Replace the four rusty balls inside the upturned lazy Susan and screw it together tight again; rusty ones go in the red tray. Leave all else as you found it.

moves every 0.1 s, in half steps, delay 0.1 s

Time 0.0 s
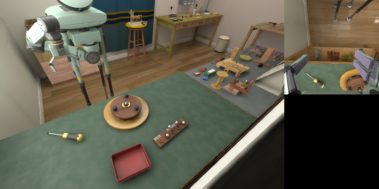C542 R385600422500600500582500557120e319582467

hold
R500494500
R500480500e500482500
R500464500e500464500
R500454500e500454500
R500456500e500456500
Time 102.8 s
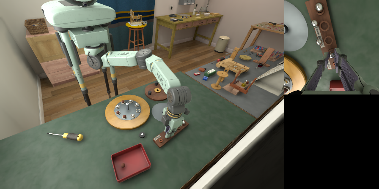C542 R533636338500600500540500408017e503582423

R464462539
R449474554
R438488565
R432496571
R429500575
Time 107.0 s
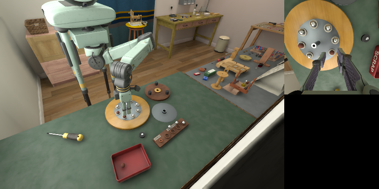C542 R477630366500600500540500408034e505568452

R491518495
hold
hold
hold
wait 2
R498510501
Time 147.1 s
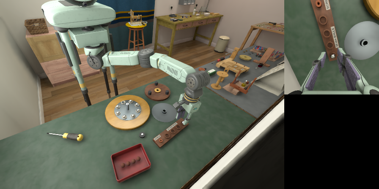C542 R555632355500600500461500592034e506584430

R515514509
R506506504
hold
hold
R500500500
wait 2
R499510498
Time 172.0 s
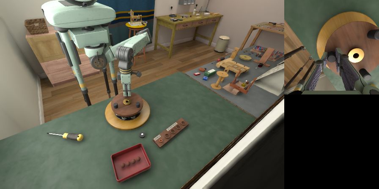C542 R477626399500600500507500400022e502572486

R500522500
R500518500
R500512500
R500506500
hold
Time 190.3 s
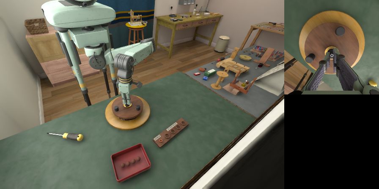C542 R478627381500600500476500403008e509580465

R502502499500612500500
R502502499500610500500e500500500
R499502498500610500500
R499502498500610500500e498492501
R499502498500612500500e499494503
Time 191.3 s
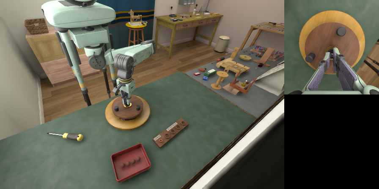C542 R479628381501600500426500568008e510582464

R499504498500612500500e498494501
R499504498500610500500e498494501
R497504499500610500500e500500500
R498504501500610500500e500502500
R498504501500612500500e502508499
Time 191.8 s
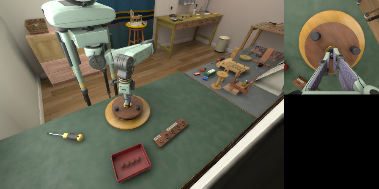C542 R478628381500600500520500598008e509582464

R498504501500612500500e499496503
R500504500500610500500
R500504500500610500500e498496501
R500504500500610500500e498496501
R500504500500600500500
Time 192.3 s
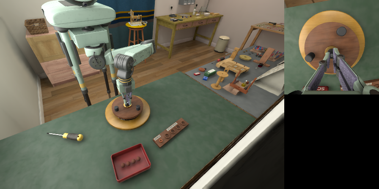C542 R478628381500600500594500533008e509582464

R500504500500582500500
R500504500500552500500
R500504500500524500500
hold
hold
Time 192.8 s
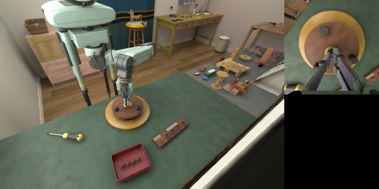C542 R478628381500600500598500481008e510586464

R500504500500500500512
hold
hold
hold
hold
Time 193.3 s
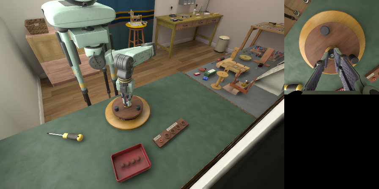C542 R478628381500600500598500480020e510586464

hold
R500502500500494500500
R500498500500474500500
R500496500500448500500
R499496498500420500500
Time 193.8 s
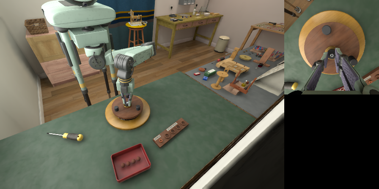C542 R478628381500600500599500488020e510585464

R499498498500400500500e489456509
R502500499500392500500
R502500499500388500500
R500500500501386502500
R500500500500388500500
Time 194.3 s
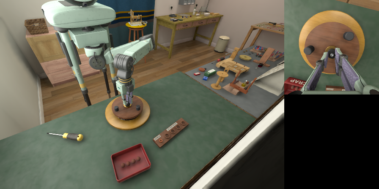C542 R478627381500600500564500577020e507575466

R502498499500388500500e494484502
R502500499498390501500e499498503
R502502499498390501500e501504502
R501500502500390500500e499498503
R501498502500388500500e502506499
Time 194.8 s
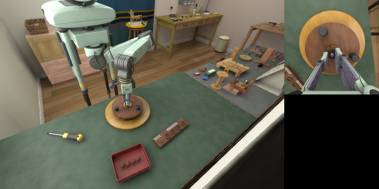C542 R479628381500600500466500594020e506570467

R501500502500390500500e504510498
R500502500500390500500e502504499
R500500500500390500500e496490502
R500500500500390500500e498496501
R501500502500388500500e502508499
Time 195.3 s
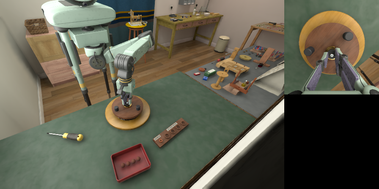C542 R479627381500600500402500520020e506570467

R501500502500388500500e502504504
R500500500500390500500e500500500
R498500501500390500500e500498500
R498500501500388500500e502504499
R500500500500388500500e500500500
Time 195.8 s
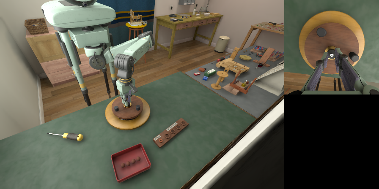C542 R479627381500600500432500426020e506571467

R500500500500388500500e500502500
R498500501500388500500e498496501
R498500501500390500500e500500500
R500500500500390500500e500498500
R499500498500392500500
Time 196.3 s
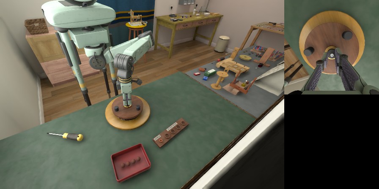C542 R478627381500600500529500404020e506570467

R499504498500410500500
R500506500500432500500
R500506500500464500500e497492503
R500504500500488500500
hold
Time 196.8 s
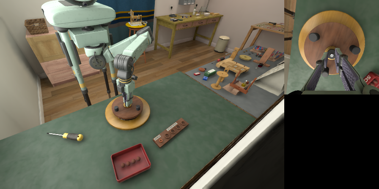C542 R478628381500600500579500439020e503565468

hold
R500504500500502500490
hold
hold
R500502500500500500493
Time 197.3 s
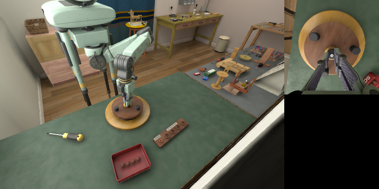C542 R478628381500600500579500439012e504565468

hold
hold
R500502500500506500500
R500502500500526500500
R500502500500552500500
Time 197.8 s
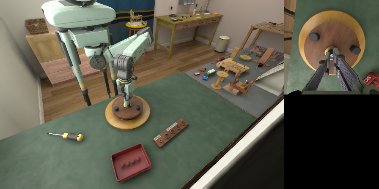C542 R478628381500600500579500438008e504565468

R500502500500580500500
R500502500500600500500
R500502500500610500500e518552492
R500502500500614500500
R500502500500612500500
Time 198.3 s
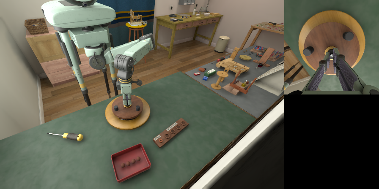C542 R478628381500600500506500400008e507574467

R500502500500612500500
R500502500500610500500e504516494
R499502498500610500500e503510497
R499502498500612500500e500500500
R499502498500612500500e500498500
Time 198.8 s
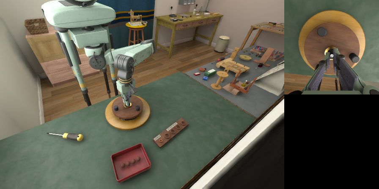C542 R479628381500600500417500444008e509582465

R499502498500612500500e502504499
R499502498500610500500e500498500
R499502498500610500500
R499502498500610500500e501504497
R499502498500612500500e500500500
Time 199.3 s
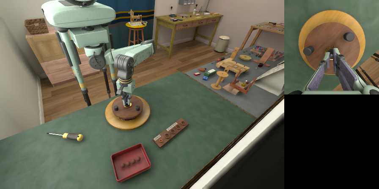C542 R479628381500600500409500542008e510582464

R499502498500612500500e500500500
R497502499500610500500e500500500
R497502499500610500500e501504497
R497502499500612500500e498494501
R497502499500610500500e501500502
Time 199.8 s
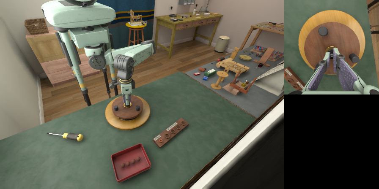C542 R478628381500600500490500600008e510582464

R498502501500610500500e500500500
R498502501500614500500e500500500
R498502501500614500500e502508499
R498502501500610500500e499496503
R498502501500610500500
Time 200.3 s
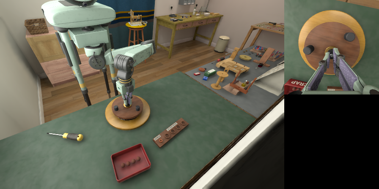C542 R478628381500600500581500559008e510582464

R498502501500608500500
R500502500500592500500
R500502500500568500500
R500502500500538500500
hold
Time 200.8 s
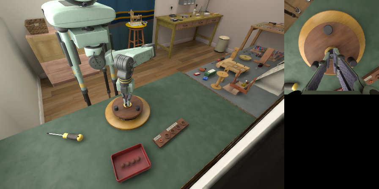C542 R478628381500600500599500483008e511587463

hold
R500502500500500500512
hold
hold
hold
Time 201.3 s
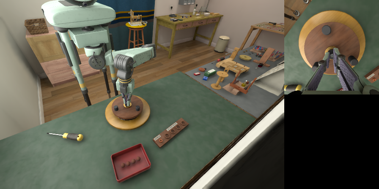C542 R478628381500600500598500481010e511588463

hold
hold
R502502499500494500500
R502500499500474500500
R502496499500448500500e494472507
R502496499500418500500
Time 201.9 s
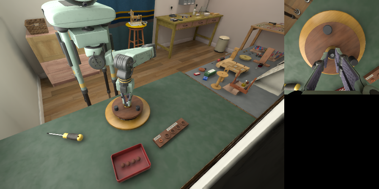C542 R478628381500600500599500488020e511587463

R502496499500400500500
R499500498500392500500
R500500500500388500500
R502500499500390500500
R502500499500390500500
